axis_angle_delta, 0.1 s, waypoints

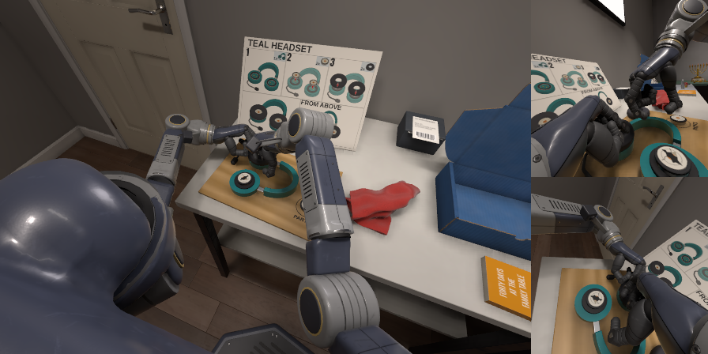R 449 309 846, -14 9 -99, 46 89 2, 25, tips 16 19 109, 16 75 112, 6 44 73, -10 40 65, -21 39 58. L 499 359 822, 9 -76 -64, -77 35 -53, 0, tips 21 -44 80, 25 -44 124, 6 -44 74, -10 -40 66, -22 -38 60. Base. Camera 96 46 1341, 52 36 -78, 57 -82 0

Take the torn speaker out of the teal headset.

right position: -2.6 2.4 -0.2; rotation: -0.28 -0.42 0.86 7.5; gripper: 3.1; thumb: -0.1 -0.4 0.1; index: -0.1 0.3 0.0; middle: 0.0 0.0 0.1; ring: 0.0 0.0 0.1; little: 0.0 0.0 0.0
left position: -0.2 -0.2 -0.7; rotation: -0.14 0.98 -0.13 0.6; thumb: 0.1 0.0 0.0; index: -0.5 0.8 -0.4; middle: 0.0 0.0 0.0; ring: 0.0 0.0 0.0; little: 0.0 0.0 0.0
base: 0.0 0.0 0.0
